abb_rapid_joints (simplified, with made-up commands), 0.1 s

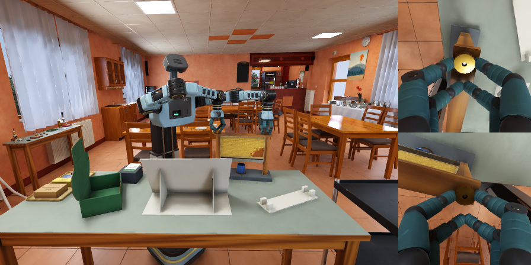R joints 111 -3 -99 92 -69 80 41, 349 107 304, 0 0 -100, -64 -77 0, 20, tips 18 -18 130, 19 19 131, -19 5 126, -19 -5 126. L joints 98 32 -96 56 -83 93 -23, 607 260 303, 0 1 -100, 68 -73 -1, 22, tips 19 19 131, 19 -19 131, -19 -7 127, -19 5 127. Torso joints 808. Base. Camera 1137 -830 590, -69 68 -24, 70 71 -2
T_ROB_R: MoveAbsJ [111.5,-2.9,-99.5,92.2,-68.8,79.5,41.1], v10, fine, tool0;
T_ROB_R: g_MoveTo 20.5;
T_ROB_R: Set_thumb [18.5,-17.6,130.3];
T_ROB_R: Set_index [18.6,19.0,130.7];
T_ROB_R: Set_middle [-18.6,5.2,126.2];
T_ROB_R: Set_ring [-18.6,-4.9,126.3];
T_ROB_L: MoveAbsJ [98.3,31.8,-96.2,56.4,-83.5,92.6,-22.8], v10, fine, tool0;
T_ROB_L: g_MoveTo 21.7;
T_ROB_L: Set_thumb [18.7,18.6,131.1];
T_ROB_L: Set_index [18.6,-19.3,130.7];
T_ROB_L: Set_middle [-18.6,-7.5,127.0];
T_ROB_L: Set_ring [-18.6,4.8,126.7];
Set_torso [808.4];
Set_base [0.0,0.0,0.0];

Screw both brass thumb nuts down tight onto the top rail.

T_ROB_R: MoveAbsJ [111.8,-3.4,-100.0,91.4,-68.2,79.2,46.7], v40, fine, tool0;
T_ROB_R: g_MoveTo 5.9;
T_ROB_R: Set_thumb [18.5,7.1,118.6];
T_ROB_R: Set_index [18.6,-18.1,109.3];
T_ROB_R: Set_middle [-18.6,-15.6,112.7];
T_ROB_R: Set_ring [-18.6,15.7,112.7];
T_ROB_L: MoveAbsJ [98.3,32.4,-95.9,57.2,-83.7,92.8,-28.8], v40, fine, tool0;
T_ROB_L: g_MoveTo 6.6;
T_ROB_L: Set_thumb [18.5,6.9,127.5];
T_ROB_L: Set_index [19.6,-1.3,123.7];
T_ROB_L: Set_middle [-18.6,-2.4,124.6];
T_ROB_L: Set_ring [-18.6,-0.1,124.4];
Set_base [0.2,-0.1,0.0];
